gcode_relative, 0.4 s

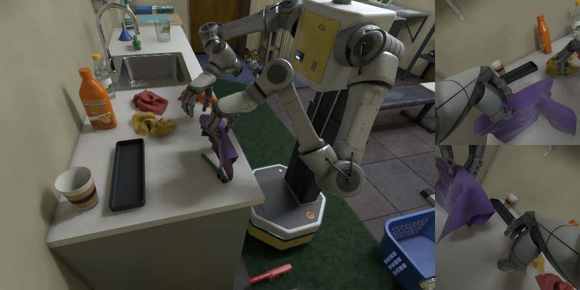R 578 16 1022, 18 11 -98, 86 47 21, 60, tips 12 13 134, 25 89 136, 6 89 135, -12 89 131. L 553 220 1080, 18 -15 -97, -98 -5 -17, 20, tips 14 -26 135, 25 -61 137, 6 -61 135, -12 -61 132. Base. Camera 727 755 1505, -23 -72 -66, -96 28 3

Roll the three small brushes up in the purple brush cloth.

T1 G91 G1 X0.0 Y0.0 Z0.0 A0.0 B0.0 C0.0 S59.5
T2 G91 G1 X-3.2 Y-0.6 Z19.6 A-3.8 B-2.1 C-1.5 S4.9
T2 M100 (thumb) 0.9 -0.7 -0.8
